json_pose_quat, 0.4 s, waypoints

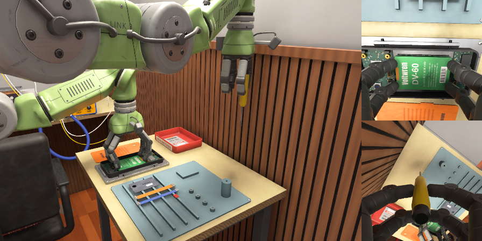R 627 -86 1062, 0 0 -100, -89 -46 0, 11, tips 19 -14 130, 18 13 131, -18 6 130, -18 -6 130. L 454 153 851, 1 0 -100, -99 14 -1, 69, tips 19 43 147, 18 -42 147, -18 -42 147, -18 43 146. Base. Camera 116 -478 1218, 61 72 -34, 76 -65 0
{"right": {"position": [0.627, -0.086, 1.062], "rotation": [0.001, 0.854, -0.520, 0.000], "gripper": 0.011, "thumb": [0.019, -0.014, 0.130], "index": [0.018, 0.013, 0.131], "middle": [-0.018, 0.006, 0.130], "ring": [-0.018, -0.006, 0.130]}, "left": {"position": [0.454, 0.153, 0.851], "rotation": [0.003, -0.656, 0.754, -0.001], "gripper": 0.069, "thumb": [0.019, 0.043, 0.147], "index": [0.018, -0.042, 0.147], "middle": [-0.018, -0.042, 0.147], "ring": [-0.018, 0.043, 0.146]}, "base": [0.000, 0.000, 0.000]}

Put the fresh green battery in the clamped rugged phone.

{"right": {"position": [0.627, -0.086, 1.061], "gripper": 0.000, "thumb": [0.018, -0.006, 0.126], "index": [0.021, -0.002, 0.122], "middle": [-0.018, -0.005, 0.122], "ring": [-0.018, 0.006, 0.122]}, "left": {"position": [0.453, 0.153, 0.855], "gripper": 0.074, "thumb": [0.019, 0.045, 0.147], "index": [0.018, -0.045, 0.147], "middle": [-0.018, -0.045, 0.147], "ring": [-0.018, 0.045, 0.146]}}
